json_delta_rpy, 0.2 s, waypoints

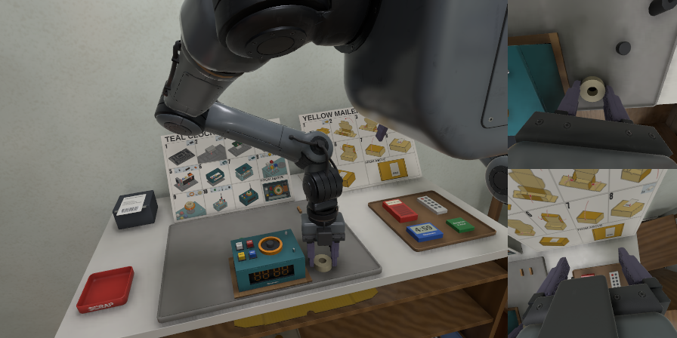R 537 -260 214, 42 0 -91, 0 -100 0, 94. L 256 102 33, 0 0 -100, -26 -96 0, 43. Base. Camera -278 320 557, 90 -12 -42, -18 -98 -10

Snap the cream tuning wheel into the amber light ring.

{"right": {"position": {"x": 0.0, "y": 1.0, "z": 0.1}, "rotation": {"roll": -0.2, "pitch": 0.6, "yaw": -0.1}}, "left": {"position": {"x": 0.0, "y": 0.0, "z": 20.0}, "rotation": {"roll": -0.2, "pitch": -0.2, "yaw": -0.1}, "grip": 0.36}, "base": {"forward": 0.0, "left": 0.1, "turn_left": 0.0}}
